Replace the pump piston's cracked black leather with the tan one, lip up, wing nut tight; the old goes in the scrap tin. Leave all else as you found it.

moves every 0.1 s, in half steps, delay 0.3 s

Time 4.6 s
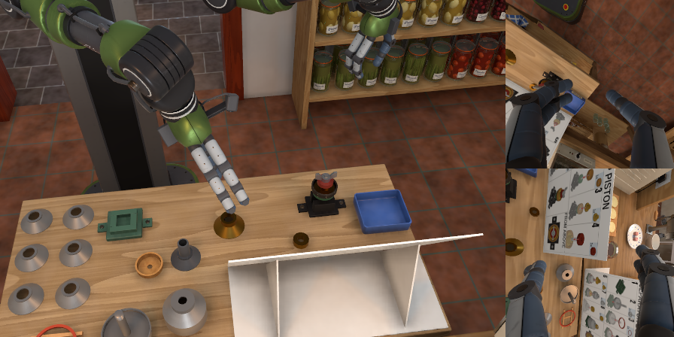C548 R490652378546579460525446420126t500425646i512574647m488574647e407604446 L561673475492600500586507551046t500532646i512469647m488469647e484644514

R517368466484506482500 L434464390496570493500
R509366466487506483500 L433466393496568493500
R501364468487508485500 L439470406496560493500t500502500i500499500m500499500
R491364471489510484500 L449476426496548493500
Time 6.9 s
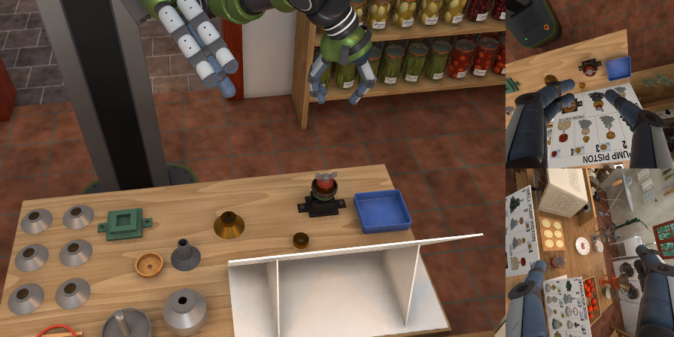C548 R491590362555557439499427432126t500425646i512574647m488574647e409588439 L541662441499600500598501479043t500531646i512470647m488470647e477644506

R497500503 L496500501
R497510503e501506498 L496510501e501510498
R497526503e501522498 L496526501e501526498
R496544501e499538498 L497544503e501542498
R496558501e499550498 L496558501e500552500
R496562501e498556499 L498562501e498554501
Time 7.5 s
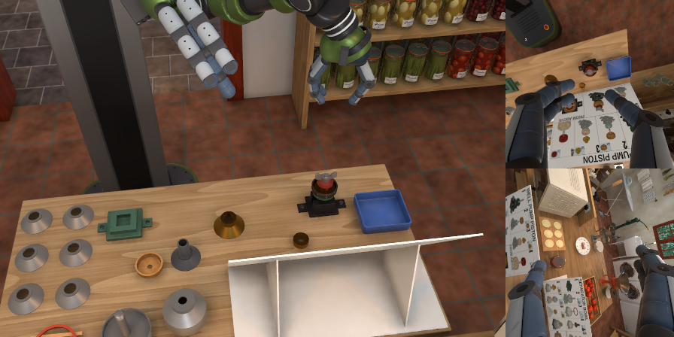C548 R491591362555557439499427431126t500425646i512574647m488574647e409590439 L541664441499600500598501479043t500531646i512470647m488470647e476646506

R494560502e498554499 L498560501e499554498
R495554504e499552498 L497554503e501552498
R495550504e499548498 L497550503e501552498
R497548503e501546498 L497548503e501552498
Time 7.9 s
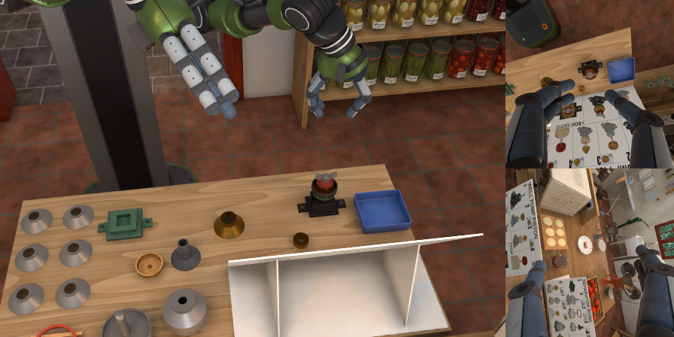C548 R491602362555557439499427431126t500425646i512574647m488574647e409600439 L541674440499600500598501479043t500531646i512470647m488470647e476654507

R497550503e501546498 L496550501e501552496
R496552501e501548498 L498550501e503552495
R496552501e501548498 L498550501e503552495
R496550501e501548498 L498550501e503552495
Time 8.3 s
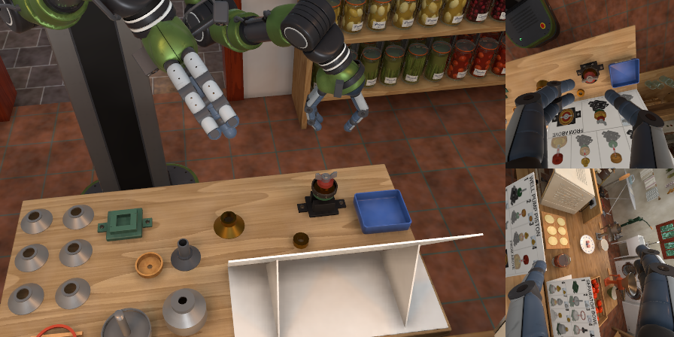C548 R491610362555557439499427431126t500425646i512574647m488574647e409608439 L541683441499600500598501479043t500531646i512470647m488470647e476663507

R497542503e501544496 L497544503e503552495
R497530503e503532495 L497530503e504542493
hold
hold
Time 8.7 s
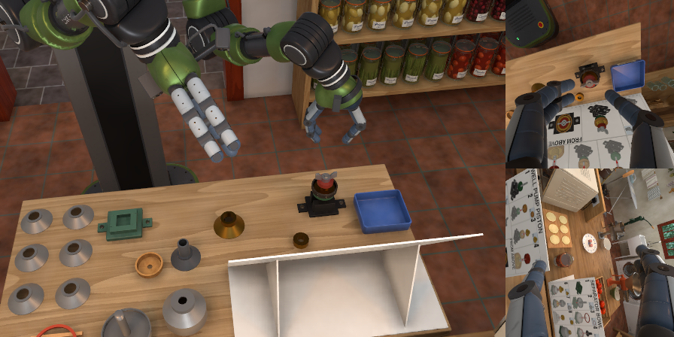C548 R491619362555557439499427431126t500425646i512574647m488574647e409617439 L541692441499600500598501479043t500531646i512470647m488470647e476672507

hold
hold
hold
hold
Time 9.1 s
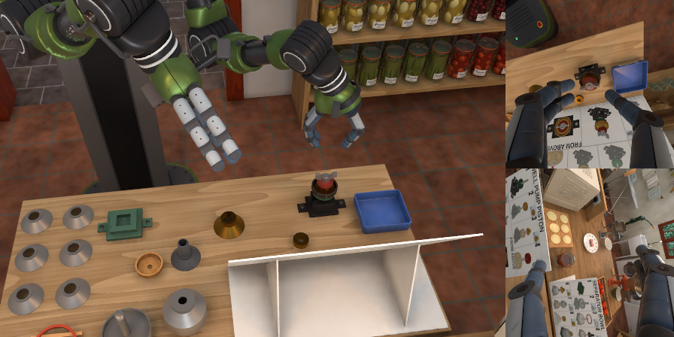C548 R491621362555557439499427431126t500425646i512574647m488574647e409620439 L541694441499600500598501479043t500531646i512470647m488470647e477675506

L485514500
L471528500499500498500
L451552502
L440564503
L447572503499502498500
L463570503
